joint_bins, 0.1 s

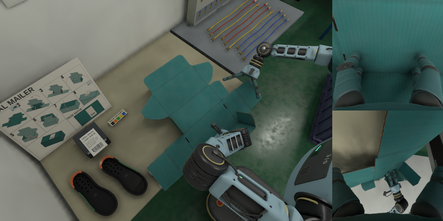R joints 69 60 -88 77 -48 71 -11, 477 -242 870, -12 71 -69, -98 -20 -4, 112, tips 18 -95 112, 19 94 113, -19 93 114, -19 -95 112. L joints 99 15 -131 116 -128 60 28, 410 48 810, 42 0 -91, -1 -100 0, 112, tips 19 68 130, 19 -66 131, -19 -68 130, -19 66 131. Torso joints 691. Base. Camera 325 432 1722, 35 -33 -88, -70 -72 -1

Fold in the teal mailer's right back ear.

127 113 126 105 128 140 127 255 128 128 128 128 128 128 128 128 128 128 128 128 128 128 128 128 128 128 128 235 128 128 128 128 128 128 128 128 128 128 128 128 128 128 128 128
